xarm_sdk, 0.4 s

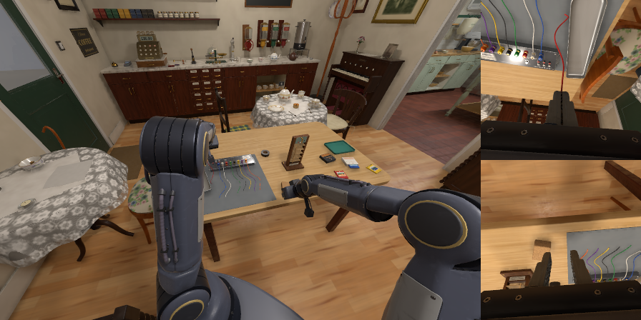R 545 61 858, 37 34 -87, -67 74 1, 29. L 509 481 979, 39 42 -82, -73 68 0, 0. Camera 47 41 1457, 66 36 -66, 47 -88 0
right.set_servo_cartesian([545.0, 61.4, 857.6, 179.6, 30.0, -138.2])
right.set_gripper_position(225)
left.set_servo_cartesian([508.8, 480.8, 978.6, 179.8, 34.6, -133.3])
left.set_gripper_position(3)

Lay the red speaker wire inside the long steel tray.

right.set_servo_cartesian([545.0, 61.6, 857.6, 179.6, 30.0, -138.2])
left.set_servo_cartesian([480.3, 526.1, 982.7, 179.9, 35.0, -130.1])
left.set_gripper_position(18)
